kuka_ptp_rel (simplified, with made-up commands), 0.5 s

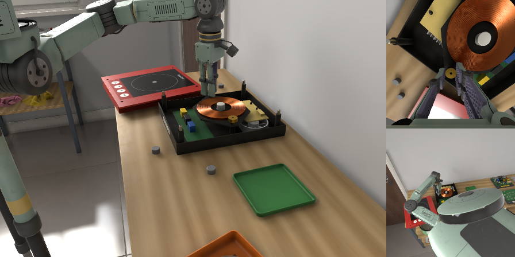R joints -28 99 81 101 80 96 4, 686 -200 72, 1 0 -100, -98 -19 0, 22. Torso joints 610. Base. Camera 15 -794 441, 61 62 -50, 70 -72 -3

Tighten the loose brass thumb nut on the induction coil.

PTP_REL {A1 0.57, A2 -1.22, A3 -0.93, A4 -0.49, A5 0.81, A6 1.57, A7 63.69}
GRIP(12.7)
